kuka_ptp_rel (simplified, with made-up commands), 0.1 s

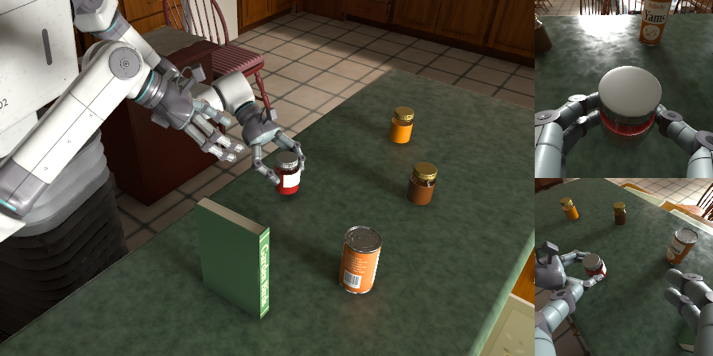R joints 68 33 -49 116 -132 78 -59, 578 0 238, 64 42 -64, 55 -84 0, 91, tips 0 -55 146, 12 53 147, -12 53 147. L joints 20 33 -31 118 22 -52 106, 644 155 62, 74 -41 -54, -48 -88 0, 50, tips 0 37 145, 12 -29 147, -12 -30 147. Torso joints 224. Camera 913 -660 709, -29 74 -61, 93 36 0

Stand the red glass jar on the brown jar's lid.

R: GRIP(91.6)
L: PTP_REL {A1 2.40, A2 -0.45, A3 0.37, A4 -0.50, A5 0.92, A6 -2.04, A7 0.25}
L: GRIP(34.8)
